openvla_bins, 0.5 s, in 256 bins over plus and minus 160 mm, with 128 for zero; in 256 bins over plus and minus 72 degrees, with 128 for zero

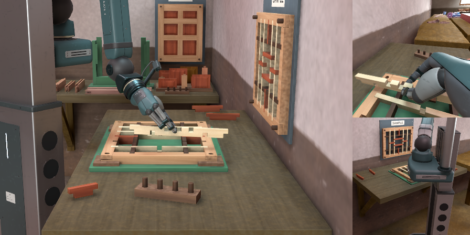R -10 28 1314, 67 72 15, -2 22 -98, 1, tips 15 35 124, 16 57 125, 7 45 63. Base. Camera 413, 1 -97 -22

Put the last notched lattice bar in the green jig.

96 123 166 130 128 129 0 128 128 128 128 128 128 128 128 128 128 128 128
